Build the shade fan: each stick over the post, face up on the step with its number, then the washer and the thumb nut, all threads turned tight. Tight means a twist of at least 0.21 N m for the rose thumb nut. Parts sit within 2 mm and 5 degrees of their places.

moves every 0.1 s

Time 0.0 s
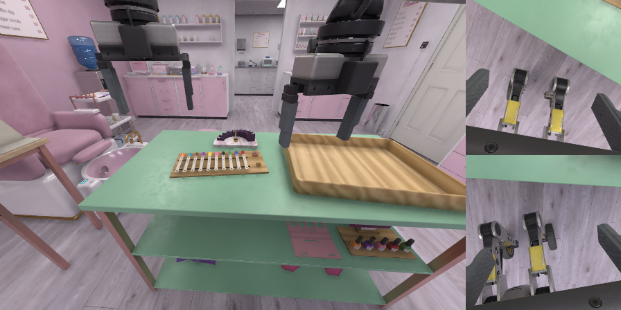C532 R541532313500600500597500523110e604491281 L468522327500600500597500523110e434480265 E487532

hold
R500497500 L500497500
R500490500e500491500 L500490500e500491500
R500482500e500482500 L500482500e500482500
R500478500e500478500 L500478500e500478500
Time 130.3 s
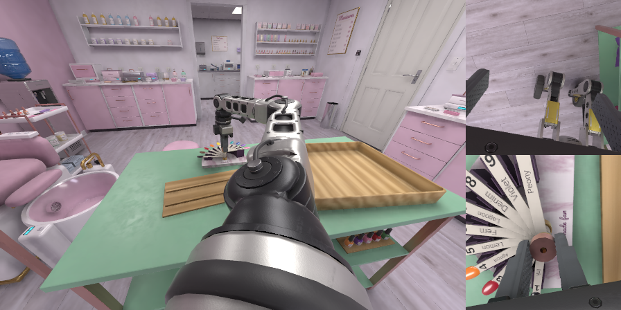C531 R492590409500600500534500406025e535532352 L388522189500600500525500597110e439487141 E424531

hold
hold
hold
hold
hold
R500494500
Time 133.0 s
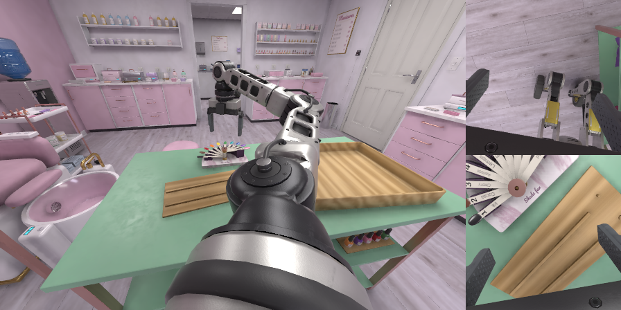C531 R494563395500600500594500465110e545530348 L388522189500600500525500597110e439487141 E424531

done
